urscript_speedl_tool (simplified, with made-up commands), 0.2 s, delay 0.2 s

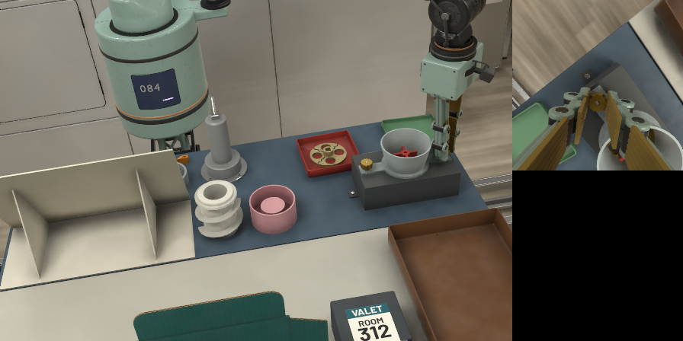R 325 937 1194, 0 100 0, -61 0 -79, 25. Camera 1037, -6 63 78, 99 10 0

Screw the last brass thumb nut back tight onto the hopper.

speedl(in_tool([0.001, 0.002, 0.001, 0.01, 0.00, -1.42]), a=5)
rq_move(197)
